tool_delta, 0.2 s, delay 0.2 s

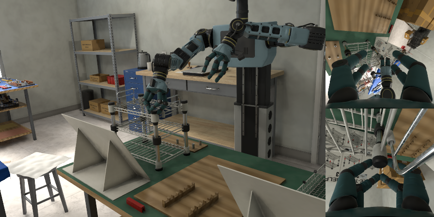R -68 343 1242, -26 86 -43, 86 0 -51, 26, tips 18 -21 130, 19 22 131, -19 6 127, -19 -5 127. L 186 209 1249, -55 79 -27, -40 -53 -75, 54, tips 18 35 131, 19 -35 131, -19 -35 131, -19 35 131. Base. Camera 627, -2 26 96, 100 7 0

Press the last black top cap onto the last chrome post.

R498499498500500500485t500518494i500470487m500487493r500513493 L500500501500500500499i500500500m500500500r500500500 B500500500
